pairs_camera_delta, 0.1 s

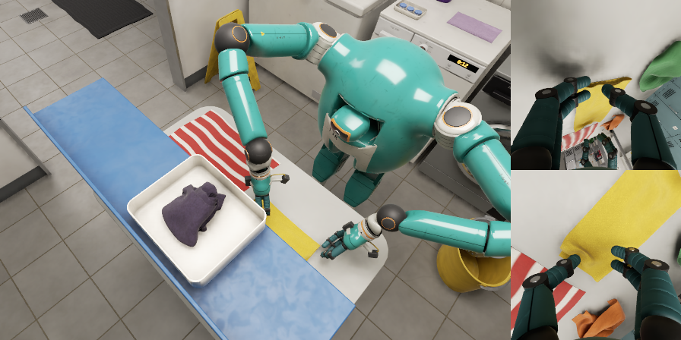R 24 108 1024, 7 67 73, 6 73 -68, 44, tips 0 -31 145, 12 30 147, -12 30 146. L 219 246 979, -57 52 63, -49 40 -77, 16, tips 0 17 146, 12 -16 147, -12 -15 147. Base. Camera 1809, 2 -55 -83

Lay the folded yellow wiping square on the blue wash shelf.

R: position x=+8 y=+13 z=-6 rotation rx=+1.4 ry=-6.2 rz=-6.0 grip=-1 thumb thumb_x=+0 thumb_y=+0 thumb_z=+0 index index_x=+0 index_y=+0 index_z=+0 middle middle_x=+0 middle_y=+0 middle_z=+0 | L: position x=+0 y=+0 z=+0 grip=+1 thumb thumb_x=+0 thumb_y=+0 thumb_z=+0 index index_x=+0 index_y=+0 index_z=+0 middle middle_x=+0 middle_y=+0 middle_z=+0 | base forward=+0 left=+0 turn_left=+0.0
